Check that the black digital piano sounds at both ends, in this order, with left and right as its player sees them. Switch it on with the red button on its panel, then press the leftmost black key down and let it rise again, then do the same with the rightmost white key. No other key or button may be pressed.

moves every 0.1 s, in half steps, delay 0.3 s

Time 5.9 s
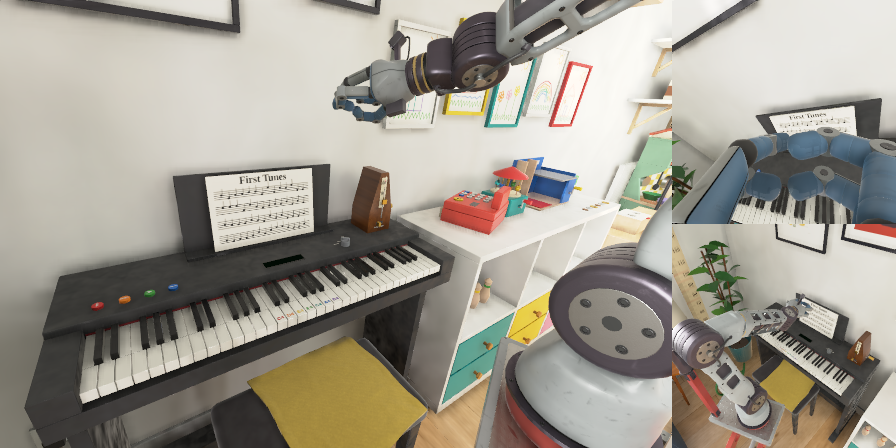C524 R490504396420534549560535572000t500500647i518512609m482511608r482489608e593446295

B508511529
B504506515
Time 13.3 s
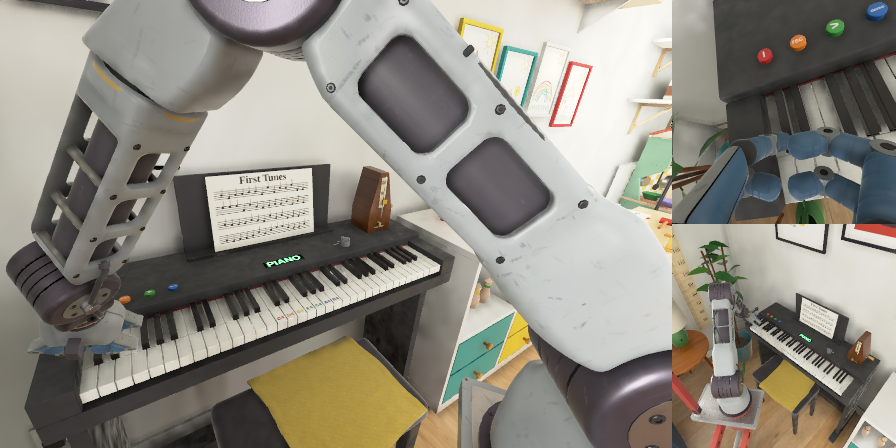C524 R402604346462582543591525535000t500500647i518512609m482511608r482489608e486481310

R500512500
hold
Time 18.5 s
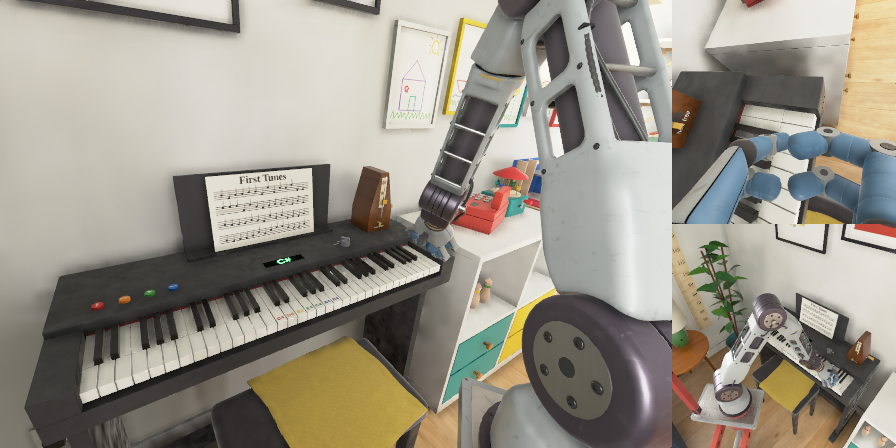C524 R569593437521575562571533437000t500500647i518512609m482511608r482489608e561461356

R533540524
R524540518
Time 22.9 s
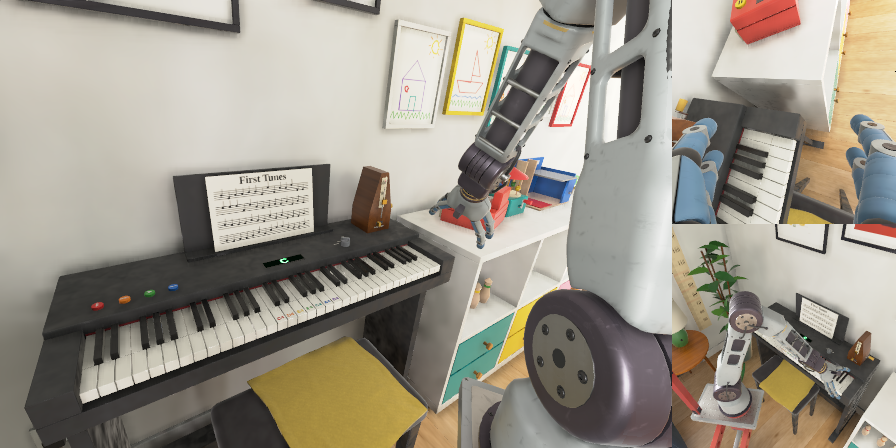C524 R585573432521575562571533437126t518426646i518574646m482574647r482426647e569451336

hold
hold
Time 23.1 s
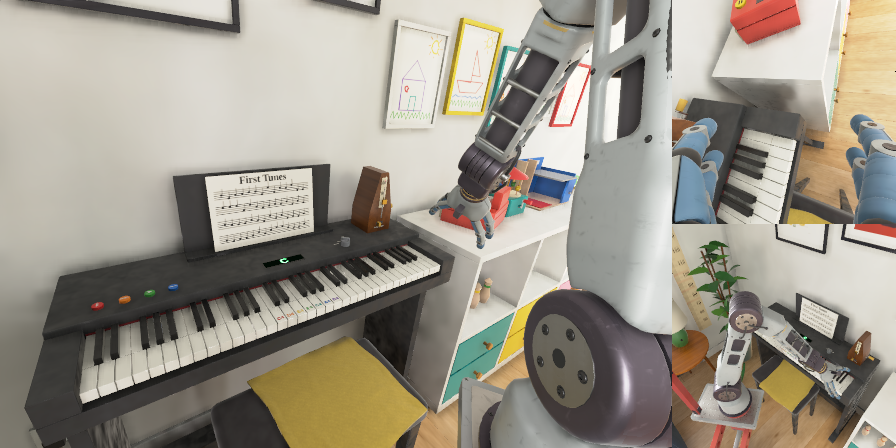C524 R585573432521575562571533437126t518426646i518574646m482574647r482426647e569451336

hold
hold
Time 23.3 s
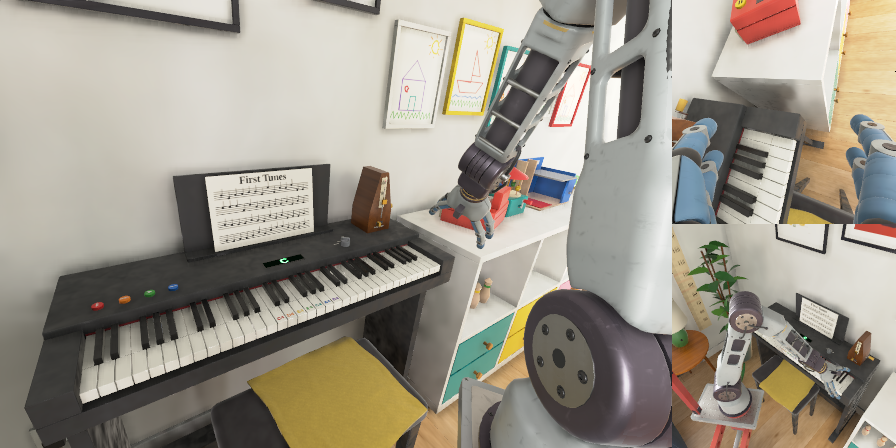C524 R585573432521575562571533437126t518426646i518574646m482574647r482426647e569451336

hold
hold
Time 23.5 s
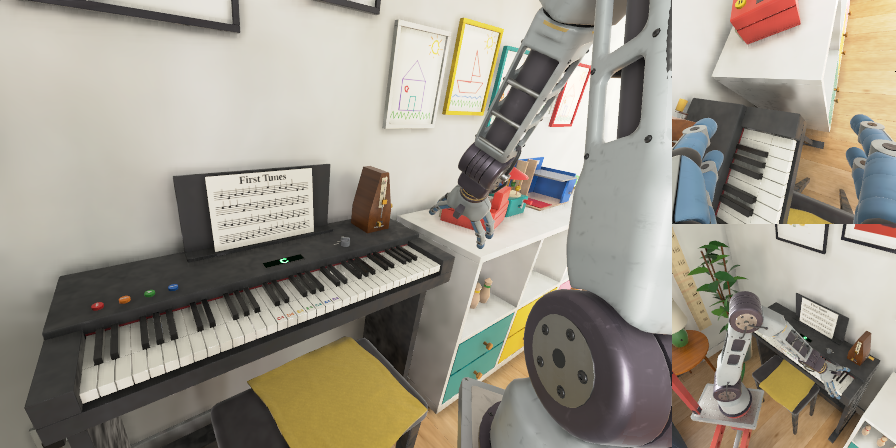C524 R585573432521575562571533437126t518426646i518574646m482574647r482426647e569451336

done
